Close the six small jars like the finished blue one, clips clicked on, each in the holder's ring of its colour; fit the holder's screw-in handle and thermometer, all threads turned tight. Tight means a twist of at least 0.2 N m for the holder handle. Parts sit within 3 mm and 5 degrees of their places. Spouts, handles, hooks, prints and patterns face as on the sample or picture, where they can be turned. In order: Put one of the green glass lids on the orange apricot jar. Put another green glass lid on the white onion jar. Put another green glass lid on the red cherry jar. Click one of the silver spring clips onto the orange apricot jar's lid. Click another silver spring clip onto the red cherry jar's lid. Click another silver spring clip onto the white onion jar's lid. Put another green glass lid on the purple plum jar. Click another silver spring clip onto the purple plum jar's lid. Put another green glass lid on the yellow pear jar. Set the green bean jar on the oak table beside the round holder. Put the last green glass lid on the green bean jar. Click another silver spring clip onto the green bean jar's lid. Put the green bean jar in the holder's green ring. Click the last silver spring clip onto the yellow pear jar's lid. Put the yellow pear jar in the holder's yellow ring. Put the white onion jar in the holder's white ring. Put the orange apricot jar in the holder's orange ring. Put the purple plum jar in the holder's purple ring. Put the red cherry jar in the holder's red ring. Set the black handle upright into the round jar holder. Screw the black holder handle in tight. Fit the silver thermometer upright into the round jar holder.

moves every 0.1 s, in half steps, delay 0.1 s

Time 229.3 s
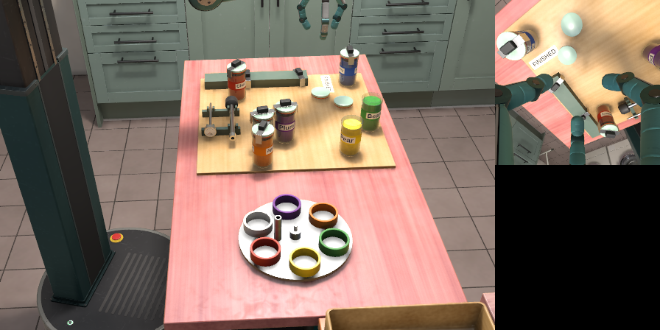C538 R544675634499600499414499449066t500459652i536521652m464521652e467638609

R513494525
R505496510503498499500
hold
R501498498500500500500
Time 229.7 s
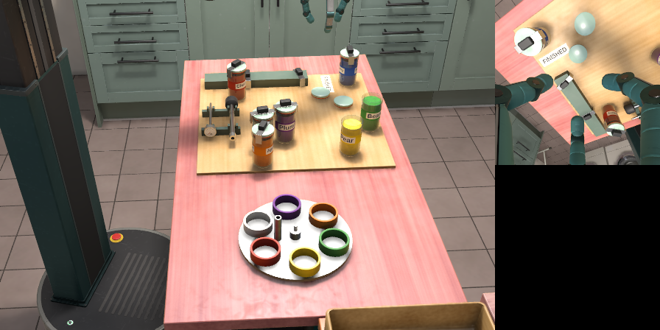C538 R546674639500600500416500446066t500459652i536521652m464521652e470632612

hold
R500500500
hold
hold
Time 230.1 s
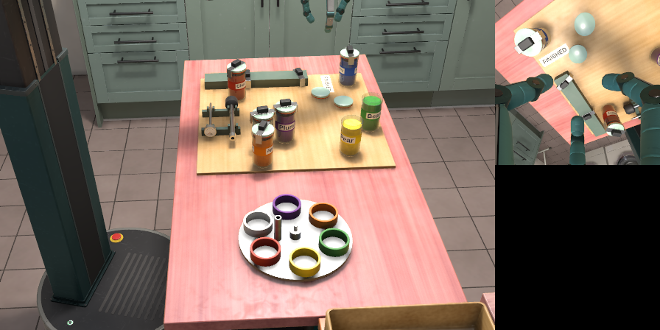C538 R546674638500600500416500446066t500459652i536521652m464521652e470632612

R500502500
R500510500e500512500
R500524500e500526500
R500534500e500536500
R500542500e498542499
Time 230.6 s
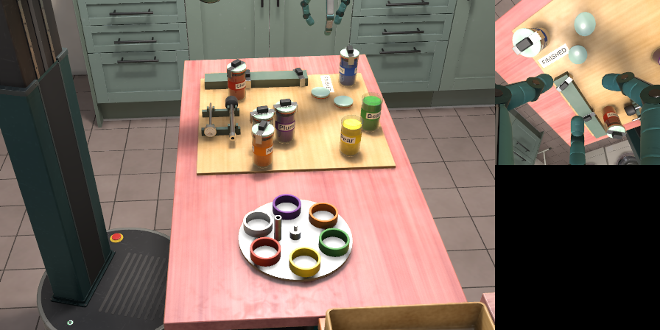C538 R546676638500600500416500446066t500459652i536521652m464521652e470635612

R500552500e498546499
R500554500e498546499
R500546500e498544499
R500540500e500544500
